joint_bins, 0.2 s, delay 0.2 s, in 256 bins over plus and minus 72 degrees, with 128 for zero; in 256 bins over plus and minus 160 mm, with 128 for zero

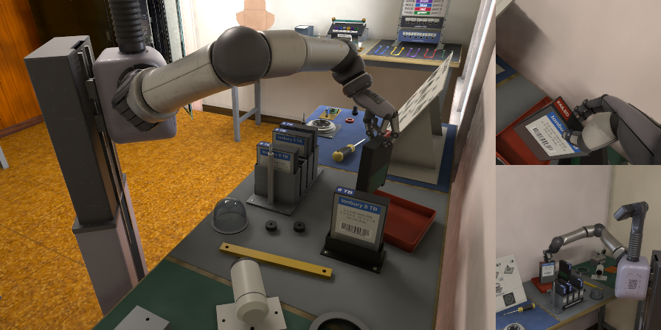R joints 128 44 50 95 -105 -82 99, 567 -259 197, 2 -5 -100, 60 -80 5, 20, tips 15 24 104, 22 57 105, 5 57 105, -8 37 47. Torso joints 782. Base. Camera 160 -910 554, 15 85 -50, 98 -19 -3

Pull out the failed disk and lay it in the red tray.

128 128 128 129 128 128 128 16 128 128 128 128 128 128 128 128 128 128 128 128 128 129 127 128
